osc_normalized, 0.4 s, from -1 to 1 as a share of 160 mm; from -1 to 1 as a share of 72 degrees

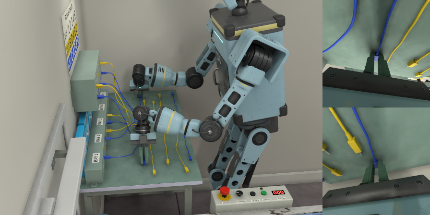R 464 -411 15, -1 -46 -89, 100 -2 0, 11. L 467 259 15, 1 46 -89, -100 2 0, 11. Base. Camera 489 1644 982, -6 -89 -46, -100 8 -2

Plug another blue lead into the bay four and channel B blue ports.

[0.001, 0.050, 0.025, 0.005, -0.006, 0.004, 1.00, -0.002, 0.048, 0.031, -0.001, -0.007, -0.007, 1.00, 0.000, 0.000, 0.000]
